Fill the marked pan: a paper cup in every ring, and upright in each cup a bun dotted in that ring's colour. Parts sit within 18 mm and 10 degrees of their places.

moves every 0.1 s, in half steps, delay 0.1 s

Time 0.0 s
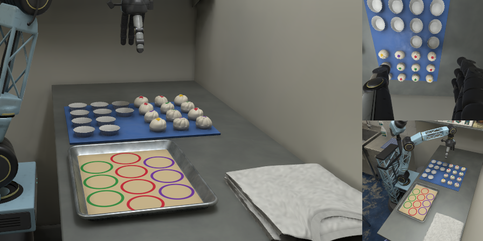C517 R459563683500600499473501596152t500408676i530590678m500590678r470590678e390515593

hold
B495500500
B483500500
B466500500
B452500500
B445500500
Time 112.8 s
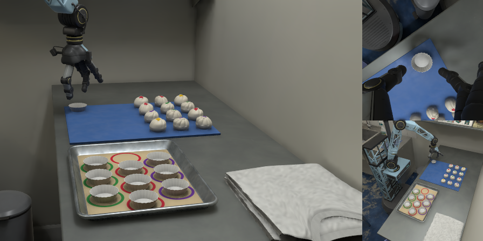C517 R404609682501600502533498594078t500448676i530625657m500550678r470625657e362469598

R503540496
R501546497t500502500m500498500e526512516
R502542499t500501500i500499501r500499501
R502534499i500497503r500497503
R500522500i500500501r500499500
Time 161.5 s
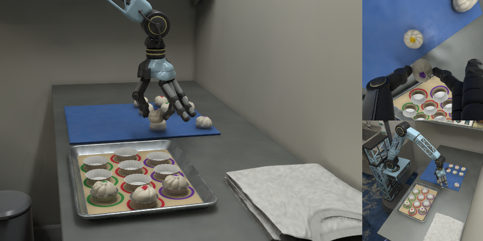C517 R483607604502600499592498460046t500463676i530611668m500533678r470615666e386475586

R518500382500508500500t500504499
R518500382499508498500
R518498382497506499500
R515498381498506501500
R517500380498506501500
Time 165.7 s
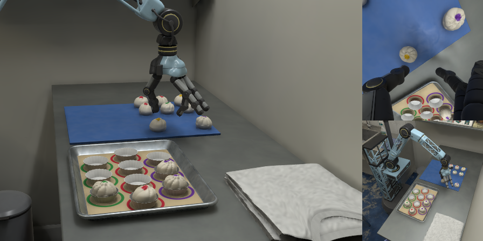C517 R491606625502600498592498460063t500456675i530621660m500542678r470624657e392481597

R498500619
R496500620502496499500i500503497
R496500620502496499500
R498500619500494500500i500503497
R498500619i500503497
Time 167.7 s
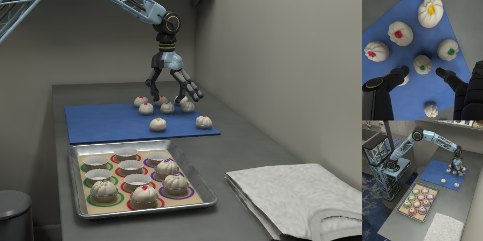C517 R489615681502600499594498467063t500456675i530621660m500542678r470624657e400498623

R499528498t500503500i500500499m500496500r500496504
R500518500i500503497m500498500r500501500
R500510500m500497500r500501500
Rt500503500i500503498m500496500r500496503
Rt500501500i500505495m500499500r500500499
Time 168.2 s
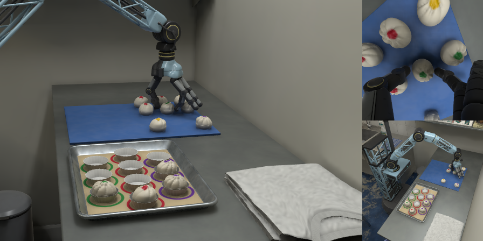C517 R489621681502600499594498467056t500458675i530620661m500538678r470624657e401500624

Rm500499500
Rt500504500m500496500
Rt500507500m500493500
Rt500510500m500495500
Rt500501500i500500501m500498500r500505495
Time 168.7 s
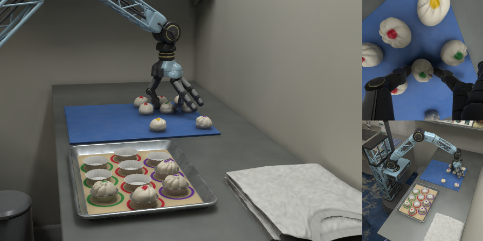C517 R489621681502600499594498467049t500462676i530624657m500535678r470619662e401499624

Ri500497503m500496499r500502498
Ri500494505m500495498r500501499
R500490500t500503499i500493506m500493498r500500499
R500478500t500504499i500492506m500494499r500501500
R500456500i500492506m500496500
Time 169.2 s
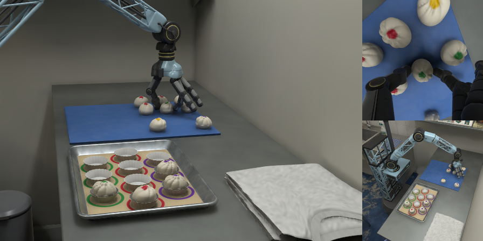C517 R489620681502600499594498467048t500461676i530619662m500533677r470615665e401499623

R500442500r500502498
R500440500i500496503r500499501
R499452498m500495499r500496503
R499472498
Rr500499500
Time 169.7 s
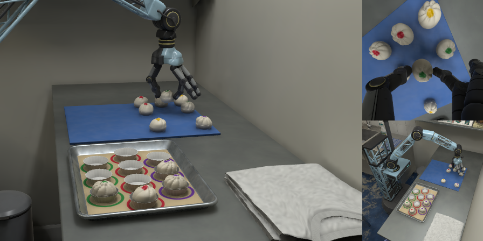C517 R489607681502600499594497467048t500462676i530611668m500533678r470614666e398495621

R500498500r500499500
Rr500498501
hold
R498500492
R495500476
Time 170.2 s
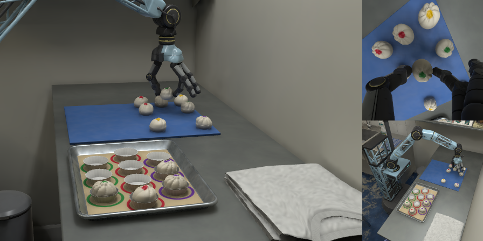C517 R489607681502600499594497467047t500462676i530611668m500533678r470611667e398495621

R488498448
R480498418500498500500
R475498399500496500500
R472498389500496500500
R472498387500496500500
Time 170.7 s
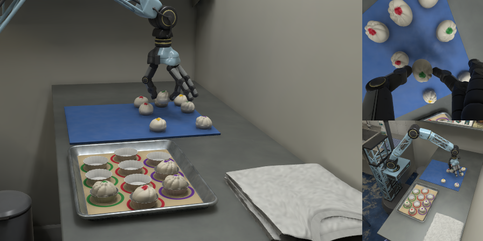C517 R484607664503600499595497469047t500463676i530611668m500533678r470611667e392486610

R471500385500494500500
R471500385501494502500
R472498387499494503500
R472498387498494501500
R472498387498494501500
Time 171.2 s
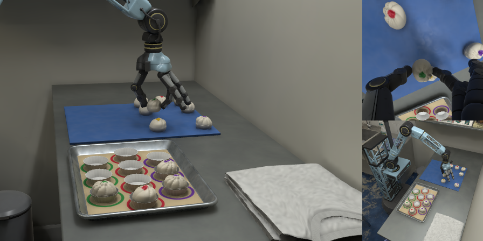C517 R477607635502600500596498474046t500463676i530611668m500533678r470611667e384476595

R471500385498494501500
R472500387498494501500
R472500387498494501500
R472498387498492501500
R472498387498492501500
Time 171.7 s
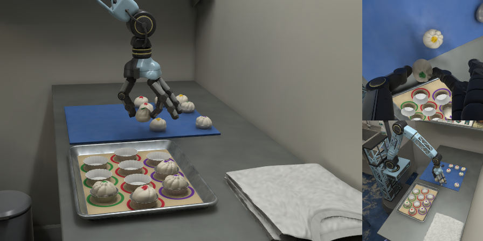C517 R470607606502600500598498479046t500463676i530611668m500532678r470611667e376470582

R472498387500494500500
R472500387500494500500
R471500385498494501500
R472500387498494501500
R472500387498494501500
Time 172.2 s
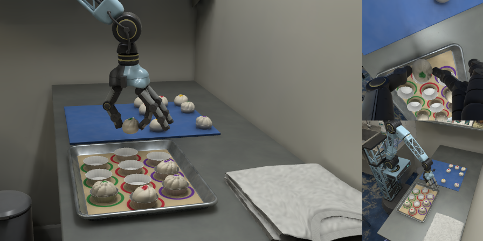C517 R463607578502600500599498485046t500463676i530611668m500532678r470611667e369467572

R471500385498494501500
R470498388498496501500
R470498388498496501500
R472500387498496501500
R472504393498496501500
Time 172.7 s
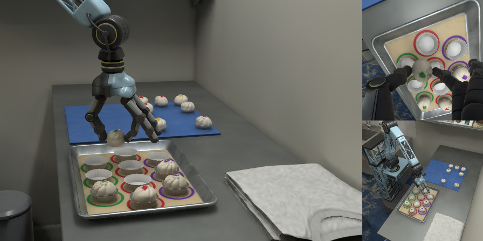C517 R456607549502600500599498490046t500463676i530611668m500532678r470611667e365465565

R475512403
R480524423497498499500
R486538444
R492544466
R497546484
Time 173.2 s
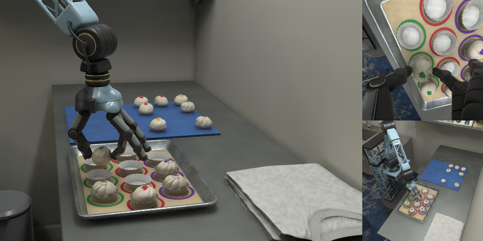C517 R451612529502600500600498492046t500463676i530611668m500532678r470611667e369467561

R500536496500500500500
R501526502
R501514502
hold
hold
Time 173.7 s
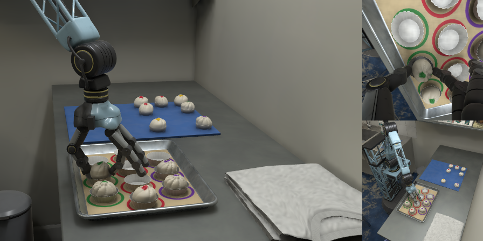C517 R451620528502600500600498492046t500463675i530611668m500532678r470611667e374468560

R500502500t500502500m500497500
Rt500501500m500499500
Rt500499500m500501500
R500496500t500499500m500500499
R499482498
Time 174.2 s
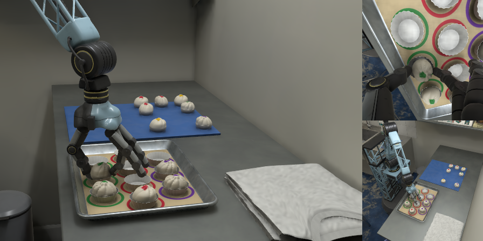C517 R451620528502600500600498492047t500463675i530611668m500533678r470611667e374468560

R499462503t500499500i500501499m500501500r500501499
R502440526t500495500i500507495m500506500r500507495
R507430555500498500500t500492500i500510492m500510500r500510493
R512448583500496500500i500510492m500508500r500510492
R514474602501494502500t500496500i500507494r500507495
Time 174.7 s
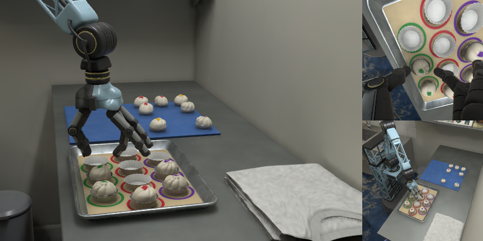C517 R452607538503600500600497493060t500457675i530619661m500541678r470620661e363465563

R516494615501492502500i500505496
R515498617500492500500r500503498
R513500618500490500500
R514500616502490499500
R517500616503490501500
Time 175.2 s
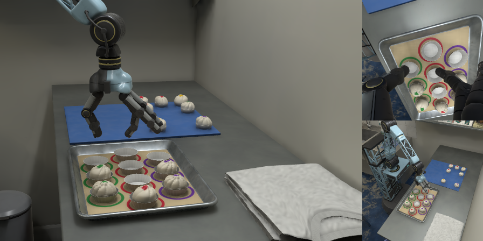C517 R455606567502600499600498501063t500455675i530624657m500542678r470625657e362465569

R516500615503490501500
R517500616502488499500
R514500616502488499500
R514498616502488499500
R516500615500486500500
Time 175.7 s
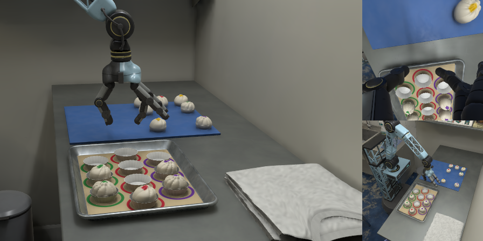C517 R459606596502600500599498511063t500455675i530624657m500542678r470625657e367466576

R516502615500486500500
R514500616503486501500
R514500616503488501500
R516498615502488499500
R516500615502488499500
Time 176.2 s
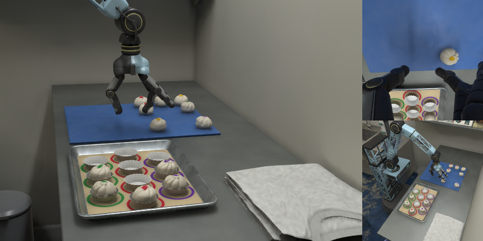C517 R463606625502600500598498522063t500455675i530624657m500542678r470625657e375470586

R514500616502490499500
R516500615502490499500
R514500616502490499500
R515500613502490499500
R515502613500492500500
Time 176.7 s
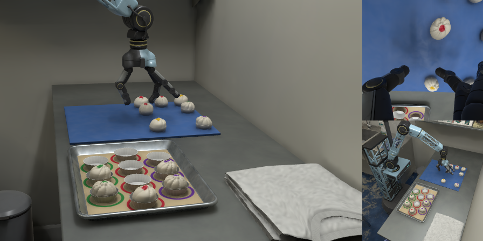C517 R466606654502600500595498531063t500455675i530624657m500542678r470625657e383476598

R514504607500494500500
R512508597502494499500
R507510570
R505512542502496499500
R503508516
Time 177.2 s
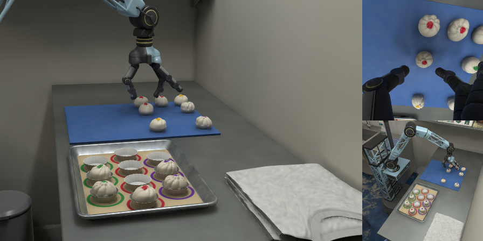C517 R469608675502600500594498535063t500455675i530624657m500542678r470625657e389484608

R502504504
hold
R500498500
hold
R500506500
R500518500
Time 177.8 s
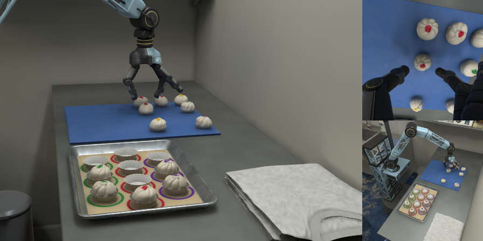C517 R469608676502600501594498535063t500455675i530624657m500542678r470625657e390484609

R503532501
R503542501
R500544500t500503500m500497500
R500538500t500502500i500499501
R500528500t500503500i500494505m500496500r500497503
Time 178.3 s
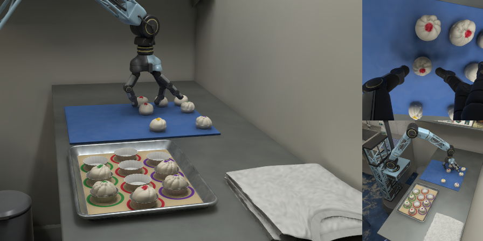C517 R469617676502600501594498535061t500456675i530624657m500541678r470625657e393487611

R500518500i500501500m500499500r500500499
R500510500i500501499m500498500r500500499
Rt500503500i500498502m500496500r500497502
Rt500500501i500502499m500500501r500502499
Rt500503500i500498501m500496500r500499501
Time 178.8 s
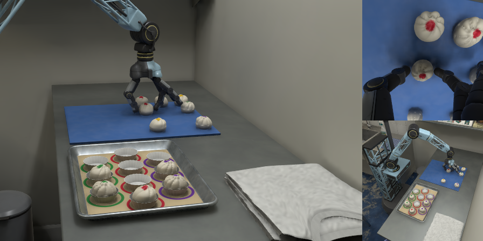C517 R469621676502600501594498535054t500459676i530622659m500537678r470622659e394488612

Rt500501500i500503498m500499500r500502498
Rt500504500m500495500
Rt500507500m500495500
Rt500510500
Rt500501499i500499501m500497499r500504496
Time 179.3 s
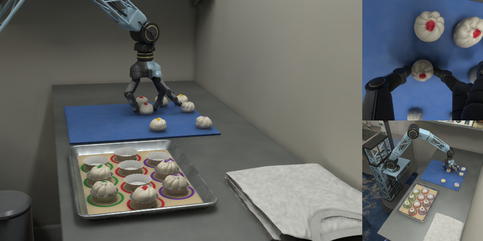C517 R469621676502600501594498535048t500462676i530624657m500534678r470620661e394488612

Rt500500499i500494505m500495498r500501499
Ri500493506r500499500
R500494500t500503499i500492506m500494499
R499484498t500504500i500492506r500501499
R499468498
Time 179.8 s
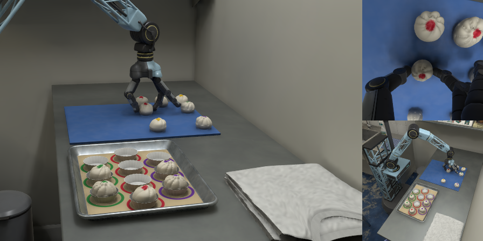C517 R469620676502600501594498535047t500462676i530617663m500532678r470614666e393487612

R500448500i500496503r500503497
R500438500
R500442500
R499462498
hold
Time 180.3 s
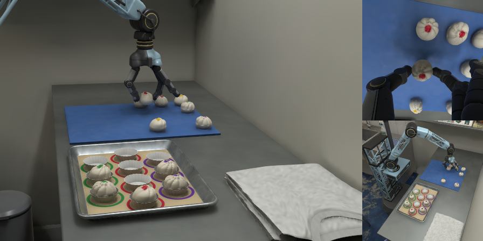C517 R469608676502600501594498535046t500463676i530612667m500532678r470611668e389484609

R500496500
hold
hold
R499498480500498500500
R500498460500496500500
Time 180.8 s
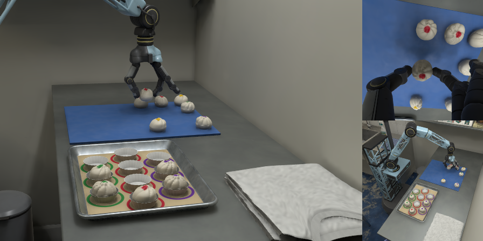C517 R469607676502600501593498535045t500463676i530612667m500532678r470611668e389483608

R503498425500490500500
R503500401500486500500
R505500382500482500500
R503498378500480500500
R503500378500478500500
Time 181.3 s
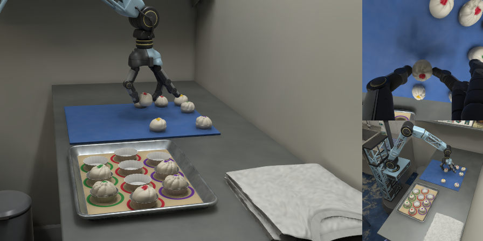C517 R470607654502600501589498546045t500463676i530612667m500532678r470611668e386477595

R503498378498478501500
R505500378498476501500
R506500379498474501500
R505500378497472499500t500504499i500499501
R503498378497472499500
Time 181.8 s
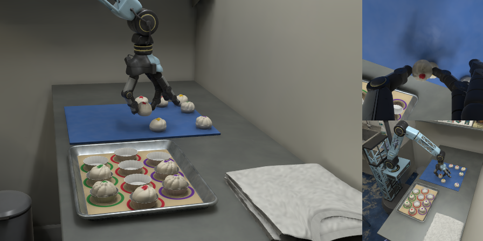C517 R471607623502600502577497564045t500463676i530612667m500532678r470611668e382472581

R503498378498470501500
R503500378498470501500
R505500378500470500500
R503500378500470500500
R505498378497470499500
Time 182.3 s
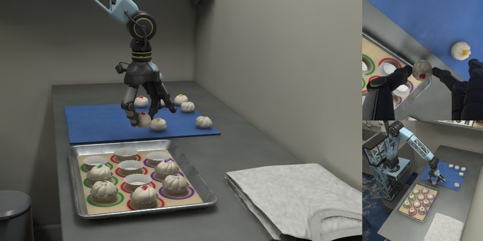C517 R472607589501600503555497583044t500464676i530611668m500532678r470611668e379470570

R504500380497470499500
R504500380498472501500
R503500378498474501500
R505500378498476501500
R503498378497478499500
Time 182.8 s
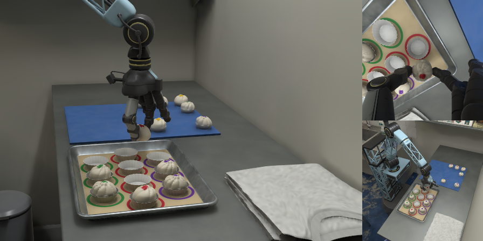C517 R474607562501600503535497594044t500464676i530611668m500532678r470611668e379470560

R503500378497480499500e509506478
R504500380498482501500e515508486
R505506391500484500500e522510489
R505514400500486500500e527512487
R502530421497492499500e531514490
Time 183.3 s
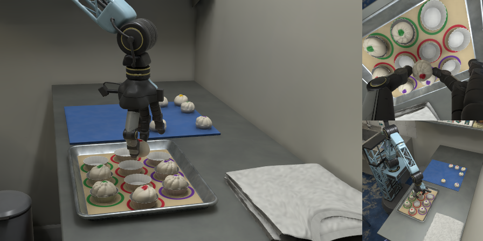C517 R475607533500600503519497598044t500464676i530611668m500532678r470611668e383473555

R502542445497496499500e532516489
R500546473
R501542488
R500532500
R501522502
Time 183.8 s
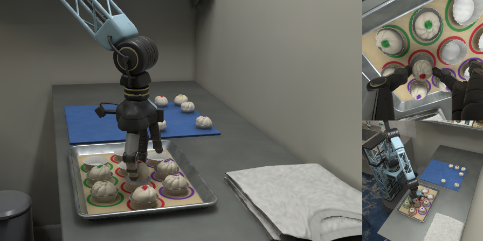C517 R475617523500600503516497599044t500464676i530611668m500531678r470611668e390476552

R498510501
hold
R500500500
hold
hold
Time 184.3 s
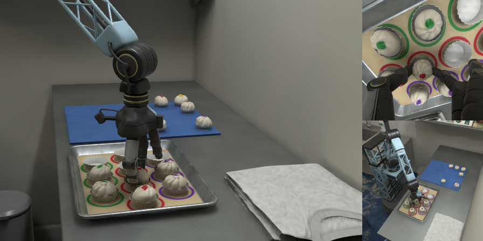C517 R475620523501600502516497599043t500464676i530611668m500531678r470611668e391476552

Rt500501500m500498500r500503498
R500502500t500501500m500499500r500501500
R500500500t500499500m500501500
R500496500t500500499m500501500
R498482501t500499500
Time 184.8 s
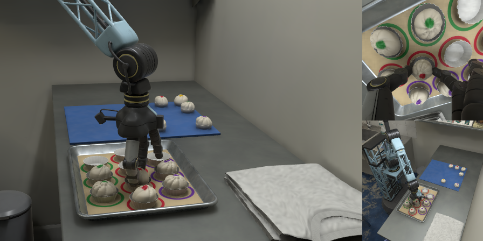C517 R475619523501600503516497599045t500464676i530611668m500532678r470611668e391476552

R500462504t500498500i500504497m500503500r500503498
R510440524t500494500i500509493m500507500r500508494
R520430550t500491500i500511492m500510500r500510492
R532448580t500493500i500509493r500509493
R539472599500498500500i500506495r500506495
